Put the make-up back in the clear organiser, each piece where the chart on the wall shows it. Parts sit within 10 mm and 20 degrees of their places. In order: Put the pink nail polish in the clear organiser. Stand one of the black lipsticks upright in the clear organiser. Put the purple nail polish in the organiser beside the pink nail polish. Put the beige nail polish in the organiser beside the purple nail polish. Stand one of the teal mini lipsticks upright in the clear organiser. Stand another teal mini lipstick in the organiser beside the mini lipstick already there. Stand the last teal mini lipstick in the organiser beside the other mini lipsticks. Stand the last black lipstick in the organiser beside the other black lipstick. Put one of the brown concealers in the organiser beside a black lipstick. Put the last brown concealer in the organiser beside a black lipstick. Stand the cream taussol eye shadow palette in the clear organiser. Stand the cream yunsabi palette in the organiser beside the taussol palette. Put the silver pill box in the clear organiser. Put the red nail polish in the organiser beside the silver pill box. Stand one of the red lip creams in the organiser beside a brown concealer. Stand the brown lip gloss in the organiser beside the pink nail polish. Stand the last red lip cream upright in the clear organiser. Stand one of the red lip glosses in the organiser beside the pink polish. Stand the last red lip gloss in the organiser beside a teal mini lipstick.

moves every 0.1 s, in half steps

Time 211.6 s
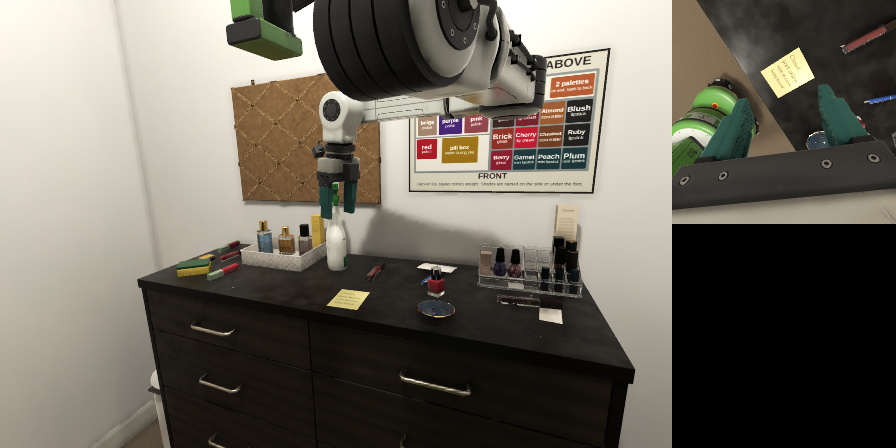C513 R495543447493600507567500574068e571482402

R385534503495482496500
R388536503497484495500
R394538502497486495500
R409536502498488496500
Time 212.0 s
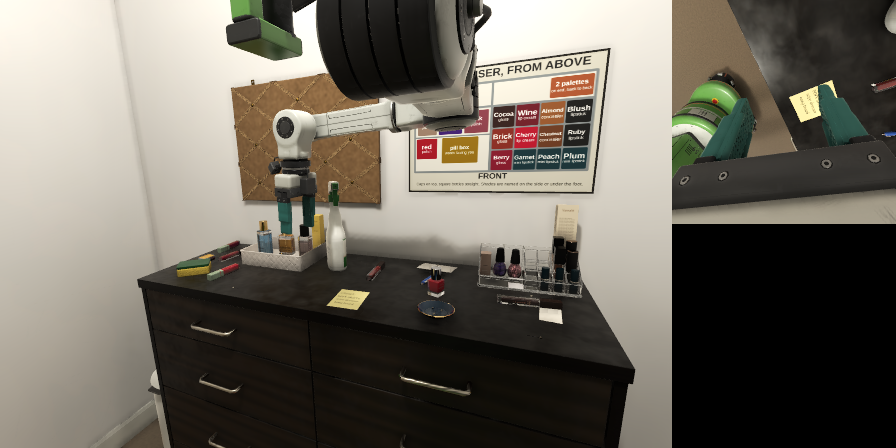C513 R474550447496600503559500581068e550486415

R431532502498490499500
R462518502500494500500
R487506500
hold
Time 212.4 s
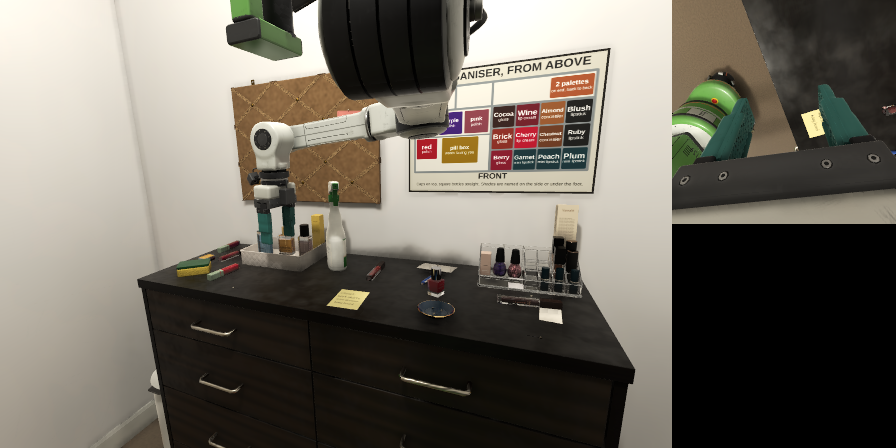C513 R462556448498600502554500584068e540488418

hold
hold
B501502500
R500498500 B504507500
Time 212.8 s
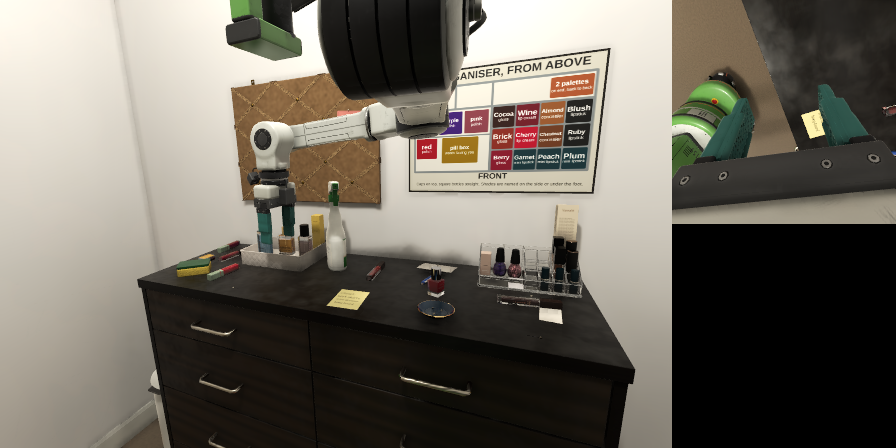C513 R462555448497600502554500584068e540488419

B508516500
B512524500
B516531499
B520538499
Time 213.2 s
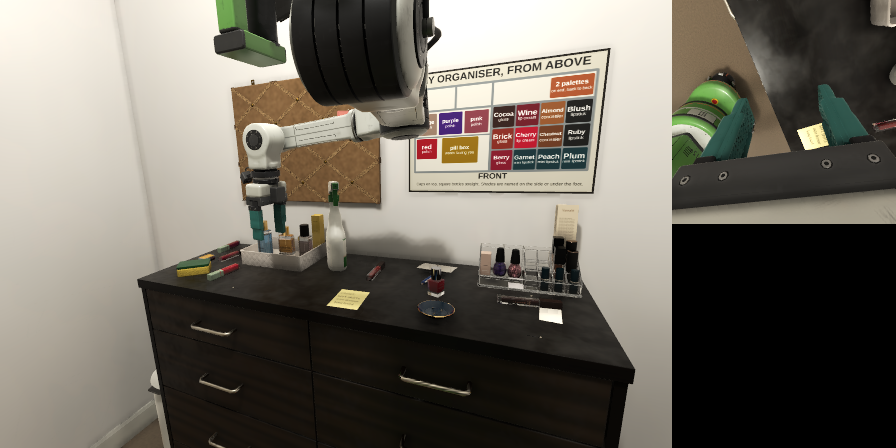C513 R454555459497600502554500584068e534488428

B523545500
B525550500
B527553499
B529556499
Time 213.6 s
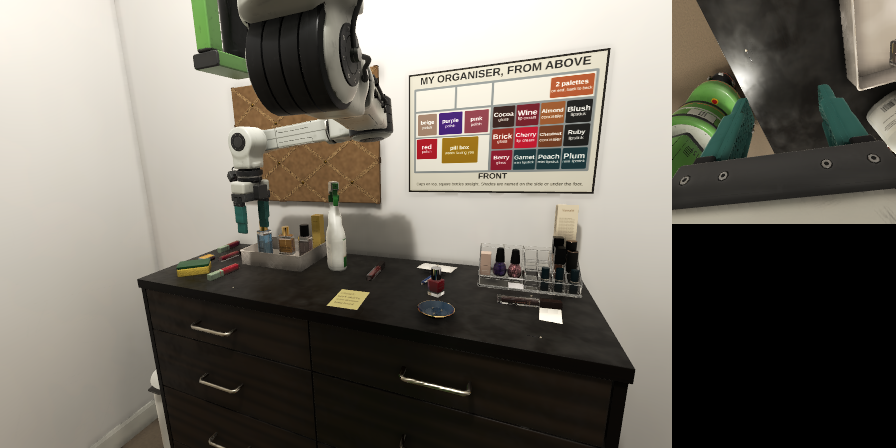C513 R438555479497600502554500584068e519488447

B531559500
B531560500
B530559500
B529557499
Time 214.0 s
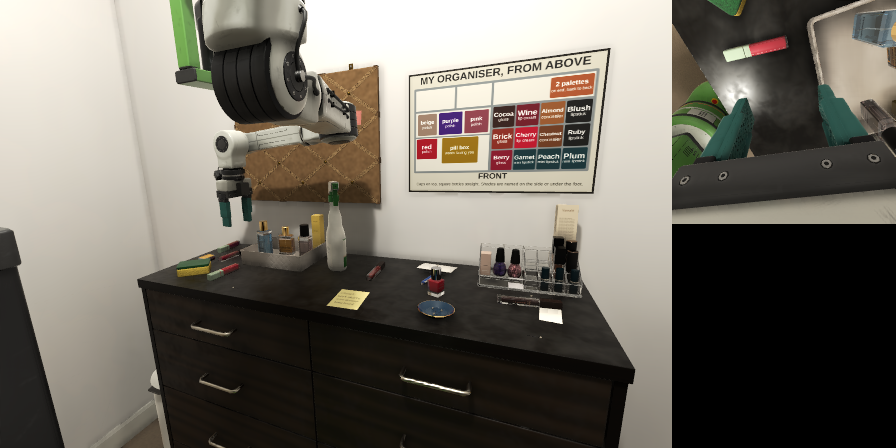C513 R422555501497600502554500584068e501488471

B528554499
B526550500
B523545500
B520539500
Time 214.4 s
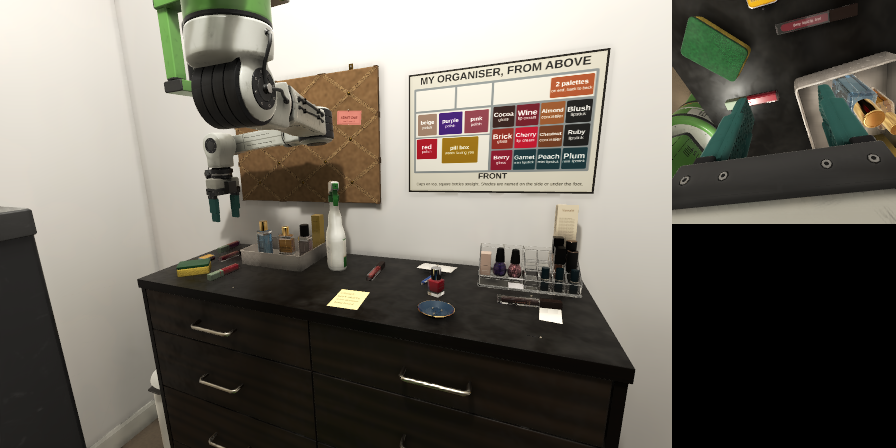C513 R406555523497600502554500584068e486488491

B517533500
B513525500
B509517500
B504509500
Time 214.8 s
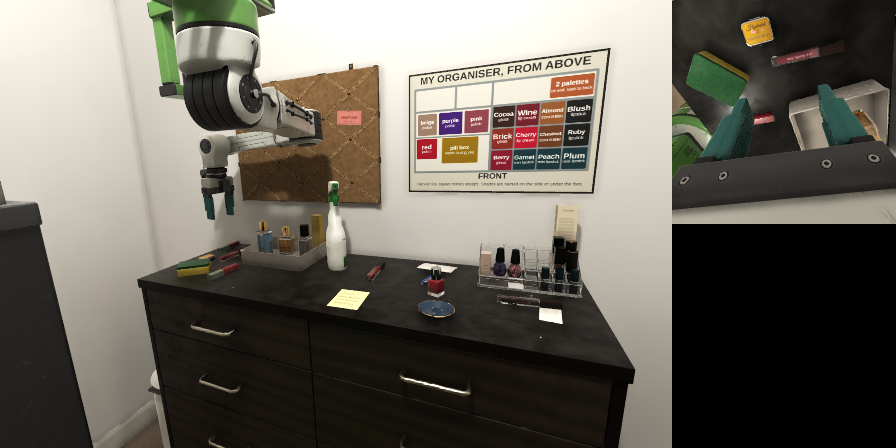C513 R400555532497600502554500584068e478488502

hold
hold
hold
hold
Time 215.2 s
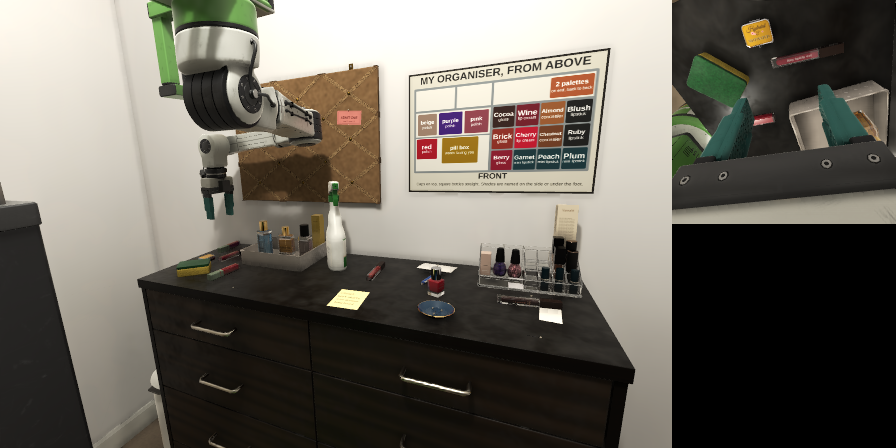C513 R399555532497600502554500584068e478488502

hold
R472516503498496499500
R442536504498492499500
R427556504498490496500
